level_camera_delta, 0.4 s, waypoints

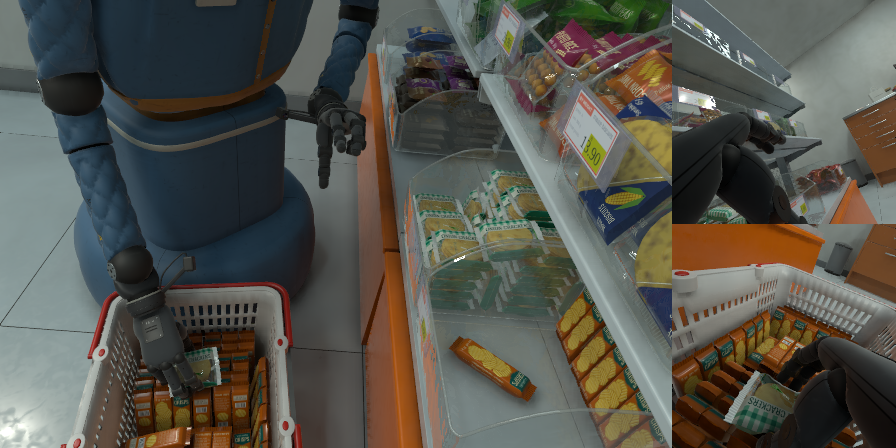R -190 778 522, 34 94 4, 26 -5 -96, 59, tips 17 5 123, 27 80 125, 6 80 125, -13 40 65. L 37 421 680, 4 46 -89, -27 86 44, 96, tips 17 13 122, 29 -106 123, 6 -107 125, -13 -40 67. Camera 909, 6 62 78, 100 -9 0

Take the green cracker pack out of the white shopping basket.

R500496500500500500484t500504500i500498500m500497499r500500500 L499500499500500499500t500500500r500500500
